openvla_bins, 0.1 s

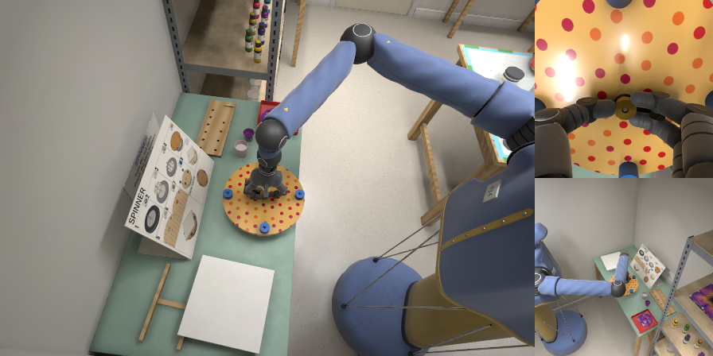R -11 66 1190, -6 52 85, -99 -11 -1, 17, tips 0 -22 158, 15 18 159, -15 18 160. Base. Camera 1114, 6 -52 -85

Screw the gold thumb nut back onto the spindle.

128 128 128 128 129 129 4 128 128 128 128 128 128 128 128 128 128 128 128
